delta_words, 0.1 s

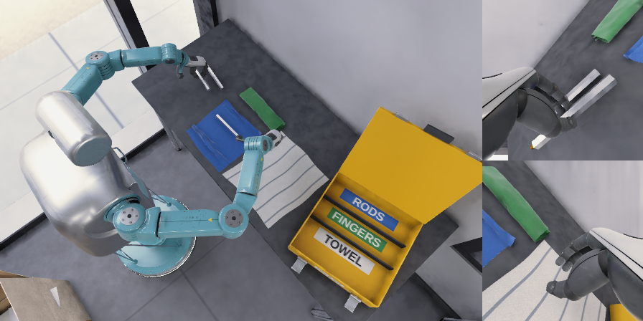R 67 1236 581, 0 100 0, 68 -1 74, 30, tips 15 24 125, 21 69 125, 4 69 125. L -247 1275 977, -1 100 0, -87 0 -49, 13, tips 15 -30 124, 21 -58 125, 5 -58 125. Base. Camera 1339, -4 92 39, 100 4 0

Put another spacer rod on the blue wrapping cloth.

R right 0 open 1t500500500i500500500m500500500 L right 13 up 4 near 28 ccw 2 close 13t501485495i499508497m499504499 B500500500
